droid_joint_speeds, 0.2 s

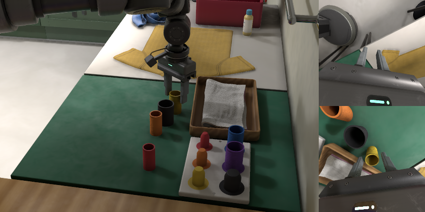R joints 96 24 -120 81 -64 10 133, 589 -247 58, 0 0 -100, -26 97 1, 53. L joints 114 32 -116 118 -70 12 93, 470 230 182, 0 0 -100, 98 17 0, 27. Torso joints 688. Camera 28 -1213 716, 39 75 -53, 88 -47 -1

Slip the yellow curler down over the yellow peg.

[-0.02, -0.01, 0.02, -0.04, -0.02, 0.01, -0.08, 0.71, 0.05, 0.00, 0.02, 0.00, -0.02, 0.07, 0.00, 0.75, -0.027]
